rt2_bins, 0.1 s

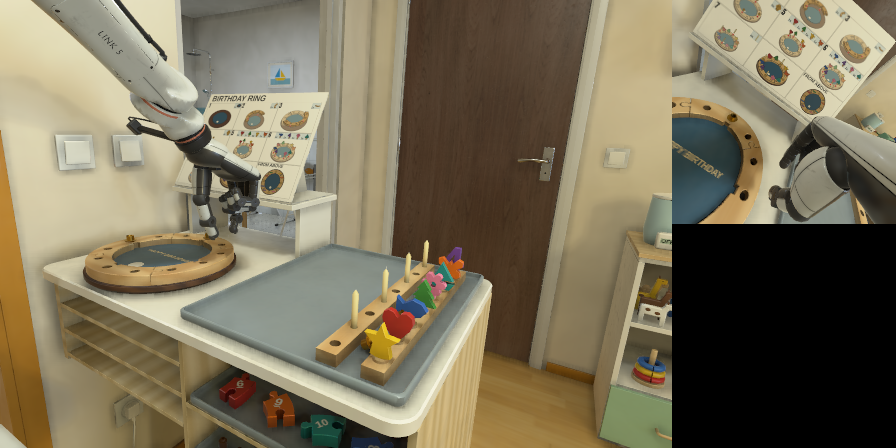R 617 220 116, 1 0 -100, 100 0 1, 18, tips 21 39 176, 22 95 178, 9 62 105, -14 57 94, -31 56 85. Base. Camera 53 -385 326, 84 49 -24, 51 -86 4

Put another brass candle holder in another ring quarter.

0 131 109 128 123 127 128 221 128 128 128 128 128 128 128 128 128 128 128 128 128 128 128 128 128 128
